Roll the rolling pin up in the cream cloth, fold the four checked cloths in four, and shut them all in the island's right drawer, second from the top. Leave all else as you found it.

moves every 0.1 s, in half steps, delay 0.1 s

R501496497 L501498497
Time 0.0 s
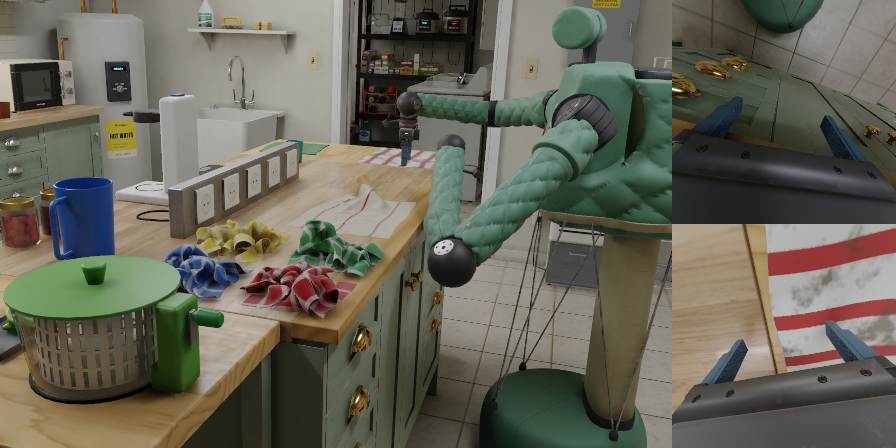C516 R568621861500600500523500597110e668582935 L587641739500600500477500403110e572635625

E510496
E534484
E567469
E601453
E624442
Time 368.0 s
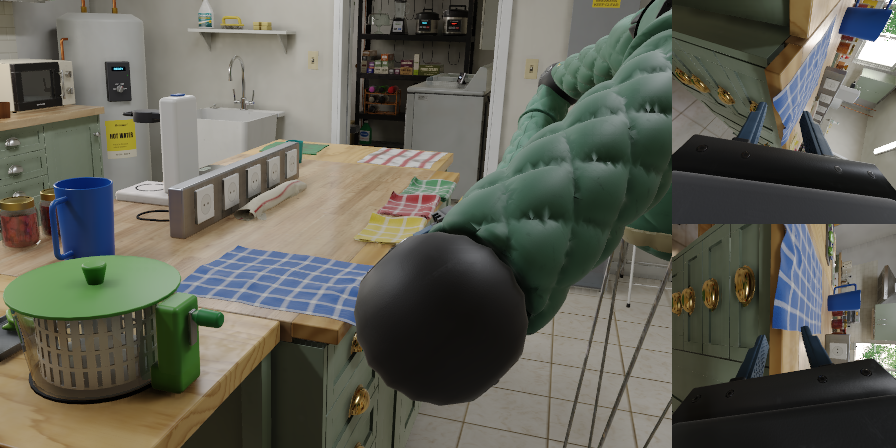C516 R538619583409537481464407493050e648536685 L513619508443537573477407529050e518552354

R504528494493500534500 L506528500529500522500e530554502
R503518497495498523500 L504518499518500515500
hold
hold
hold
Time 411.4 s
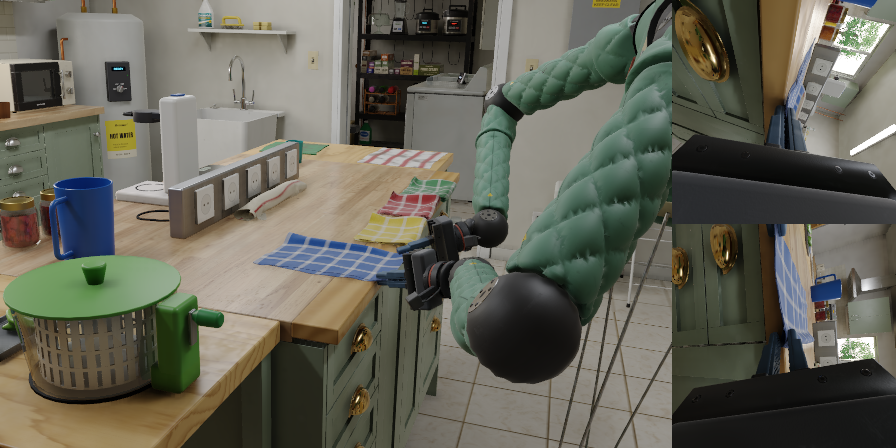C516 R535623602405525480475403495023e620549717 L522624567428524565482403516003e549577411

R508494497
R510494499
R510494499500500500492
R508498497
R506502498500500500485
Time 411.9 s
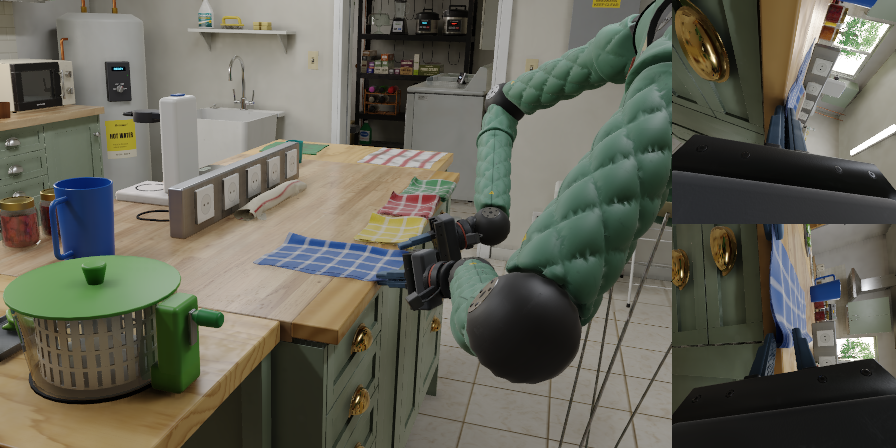C516 R537622601405526480475403495023e621549718 L522624567428524565482403516003e549577411

R504504501
R504504501500500500493
R504504501500500500493
R504504499500500500495
R504502499
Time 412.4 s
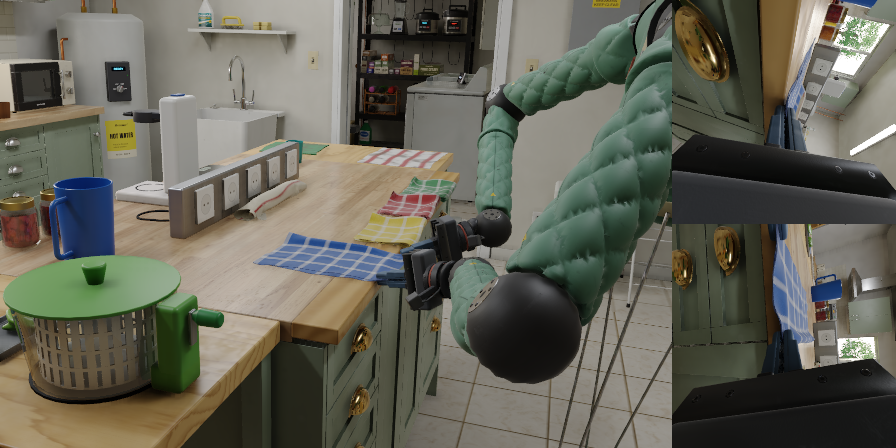C516 R537624601405526480475403495003e621550718 L522624567428524565482403516003e549577411

hold
hold
hold
R510492499494500496500 L513494495499500492500
R520484495487502492500e505488507 L524486489501500485500e493484492
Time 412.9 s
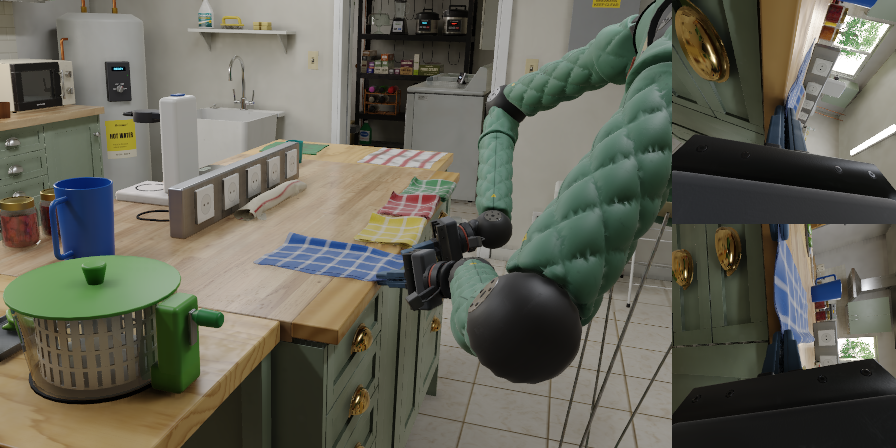C516 R538624601405526480475403495003e622550717 L522624567428525565482403516003e549577411

R524478491483502489500 L528480488504502482500e493478487
R523474492484502491500 L524474491505502483500
R519472493484502491500 L523472492505502485500
R516472497483502489500 L521470493503502484500
R513470495486502484500 L517470494500502481500
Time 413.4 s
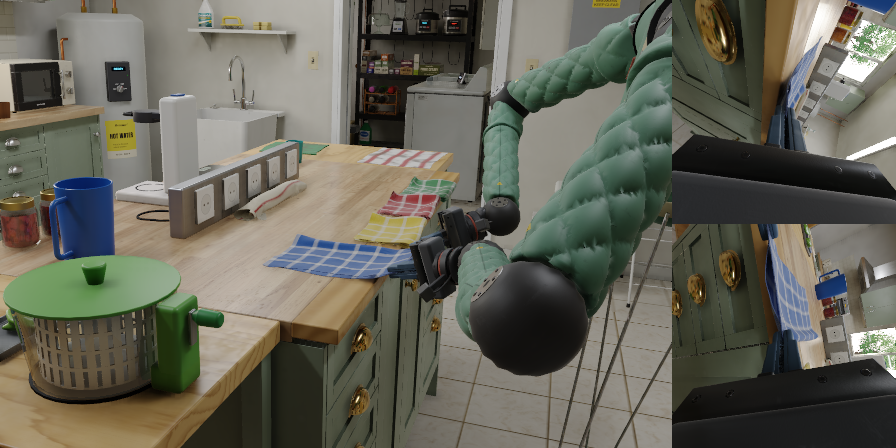C516 R543618599408532478465407511002e626547721 L529618564434534567466407514003e549571406

R511468496488500479500 L516468497496500476500
R509466497489500476500 L513466495492500473500
R509464497491500474500e485446512 L515462495491502474500
R511462496491500474500e481440511 L515460495491502474500
R511460496491500474500 L513460495491500474500
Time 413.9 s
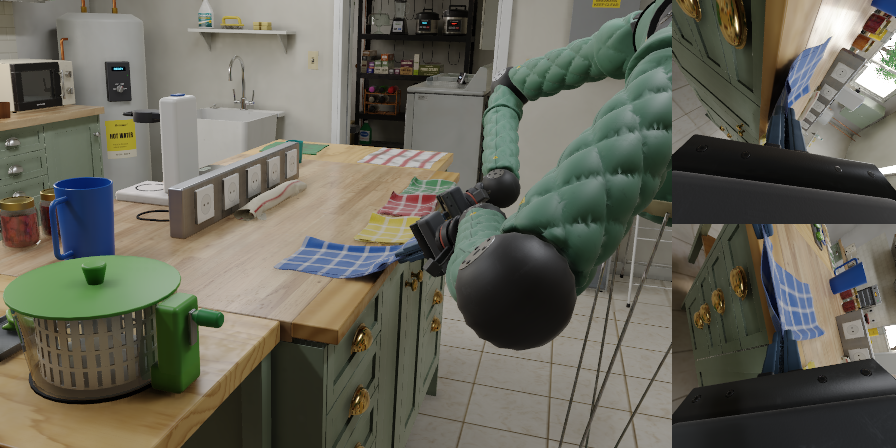C516 R545609598417549474446418520003e624535724 L532609563445552565446418519003e542562405

R511458496491500474500 L511460496491500474500
R509458497491500474500 L511458496491502476500e465450508
R509460497491500474500 L511460496491502476500
R509460497491500474500 L511460496491502474500
R509460497491500474500 L509462497490500472500
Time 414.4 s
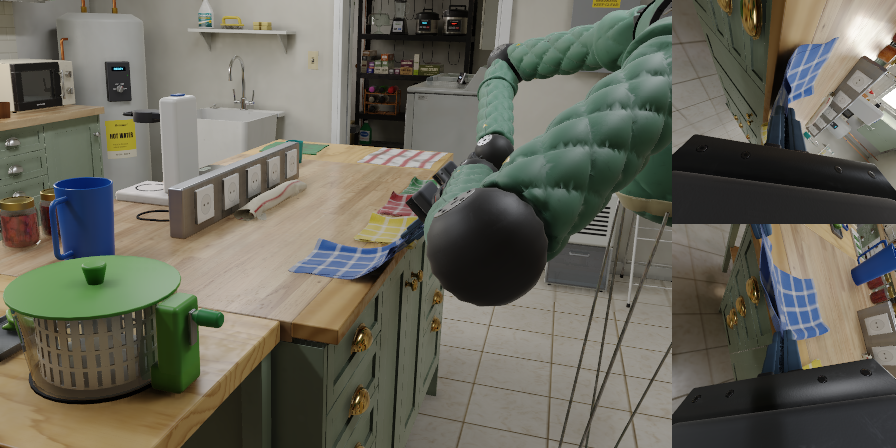C516 R547600598429563470430433526003e622523726 L534600562458567561430433525003e536552406

R509460497491500476500e481426500 L509462497491500474500
R510458499491500474500 L510460499492502473500
R511458496491500474500 L512460498492502473500
R509458497491500474500 L509460497491500474500
R509462497493500475500 L509462497491500476500
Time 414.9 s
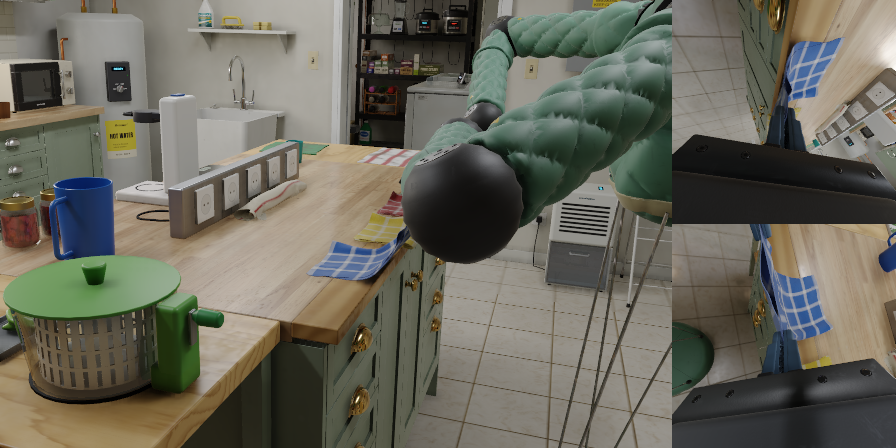C516 R549590597445575464417453531002e620504727 L536590561476580555417453530003e530542407

R506474498497500484500 L506474498495502485500
R504490499498500494500
L504498499499500498500
L504498501
L503498501
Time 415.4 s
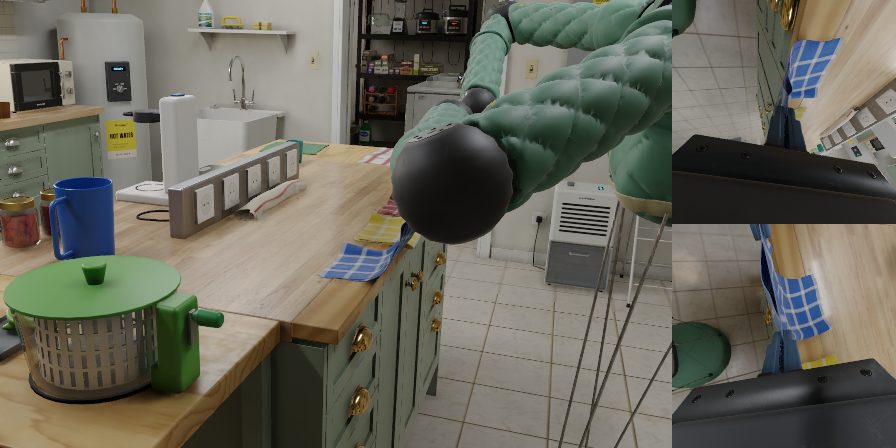C516 R550586597452579461413463532002e618495726 L537586561484583553413463532003e527537408

hold
hold
hold
L503500497
hold
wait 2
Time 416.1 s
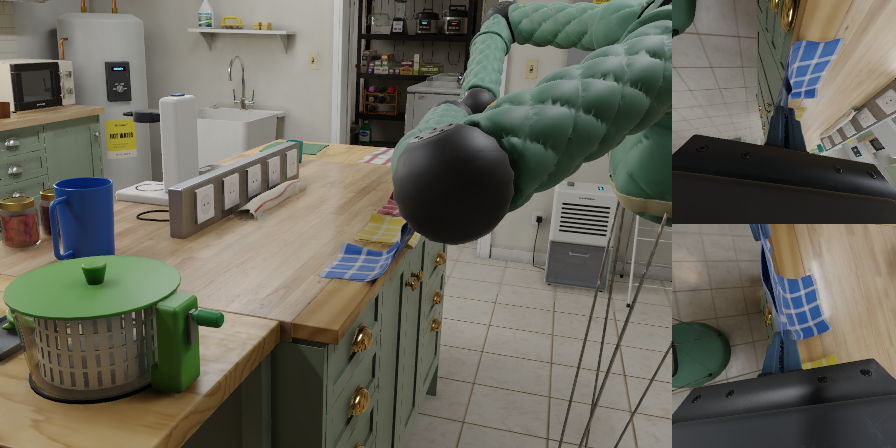C516 R550586597452579461413462532002e618495726 L537586561484583553413463532003e527537408

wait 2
R494504502497500486500 L494504500496500489500
R487512505493500475500 L484510502491500476500
R479516507493500469500e460448476 L477512502489500470500
R479516507493500469500e465466480 L478512504491500469500e480484522
R479514507491500469500e471484483 L478512504491500469500
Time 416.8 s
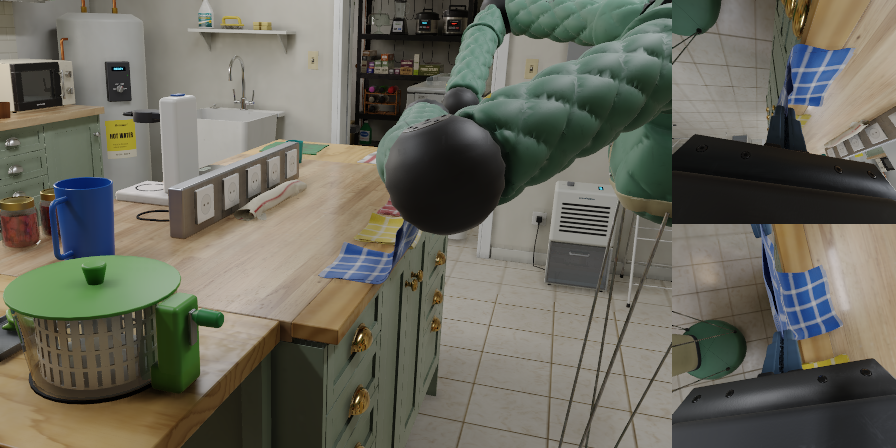C516 R546588597466584458408480533002e614488724 L533589562498588548408480534003e525535410

R479516507491500469500e471502485 L478512504489500470500
R477518508490500467500e476520492 L476514504489500468500
R478518510491500469500e481542494 L474516505489500470500
R474520509491500469500e478550493 L470518506489500470500
R470520511492500471500e473542489 L469520507490500472500
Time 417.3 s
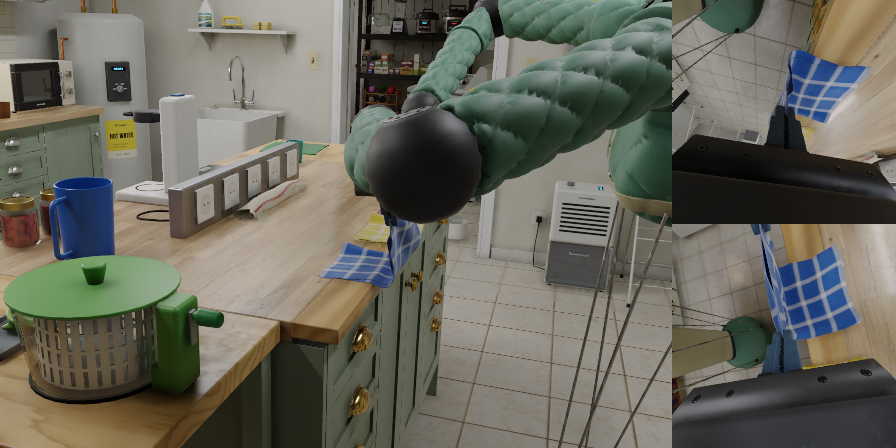C516 R538594600492586450407511534002e608492721 L525594563525588539407512534003e520534416

R466524512491500469500 L465522508490500472500
R465524510490500472500 L462522507490500472500
R465526510490500472500 L460524508490500472500
R464524513490500472500 L463524509488500472500
R466524512490500472500e461554474 L465524510488500472500
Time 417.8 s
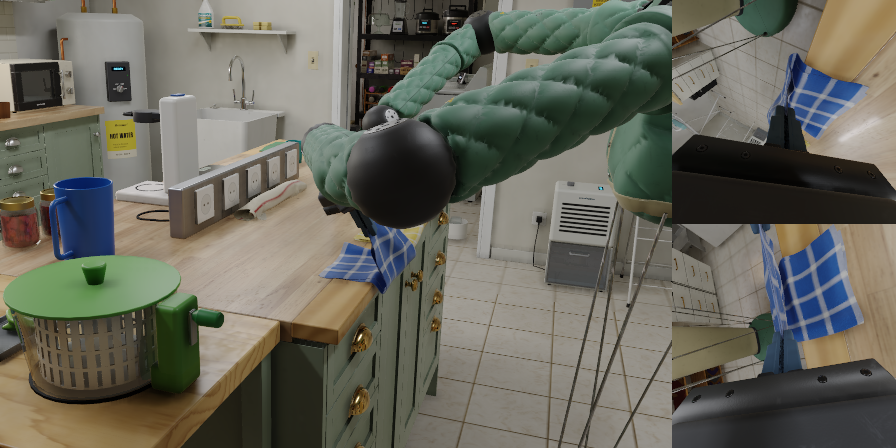C516 R529600602512581443412535532002e602501718 L516600566546583532412536532003e517538424

R471524513490500472500e460548472 L467522510491500474500
R474522511492500477500 L469522509492500477500
R476522511494500483500 L473522508492500484500
R479522512495500485500 L476520509493500486500
R483522510494500483500 L477520508495500485500
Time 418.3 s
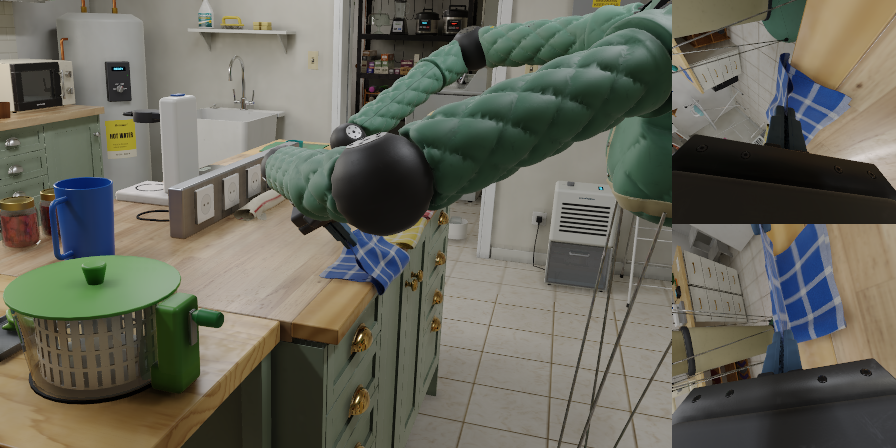C516 R521607605527572436422555529002e595511713 L507607568562574526422555529003e513543435

R483520510496500482500 L477520506495500485500
R482522509497498484500 L479520507495500485500e486516550
R482520509495498485500e465532468 L481518507493500486500
R484518510495500485500 L482516504493500486500
R484516508496500489500 L486516503496500489500
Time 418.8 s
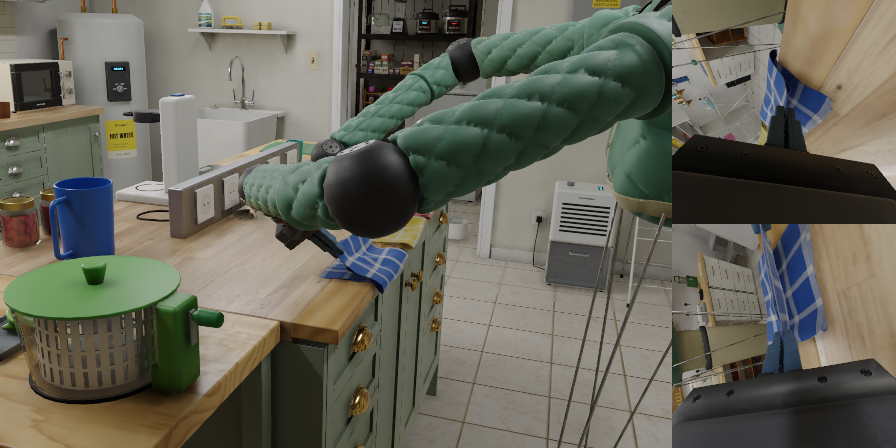C516 R514613607538563432432568525002e588520707 L501613571573565522432568525003e511547445

R486516507499500492500 L490516501497500492500
R488514508499500492500 L491514503496500495500
R488512508498500494500 L492514503496500495500
R487512507498498494500 L494514500498500494500
R489510506498498494500 L496512501498500494500
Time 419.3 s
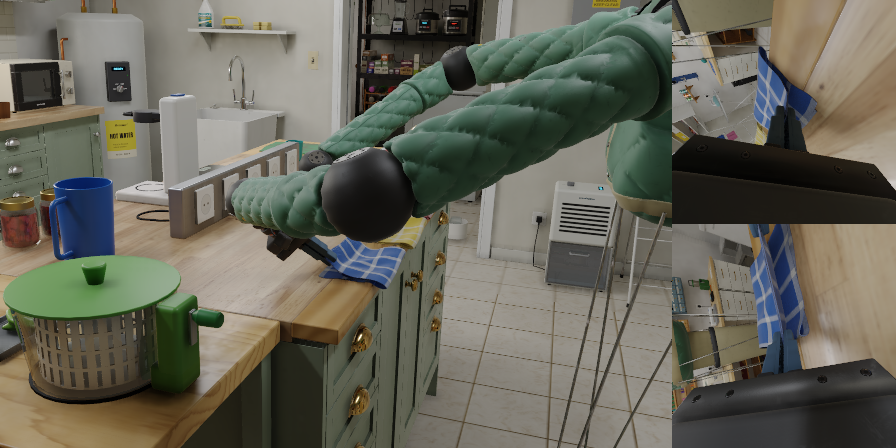C516 R510617609542559431436573524002e586524704 L498617572576561521436573524003e510550449

R495506504 L498506501
hold
hold
hold
hold
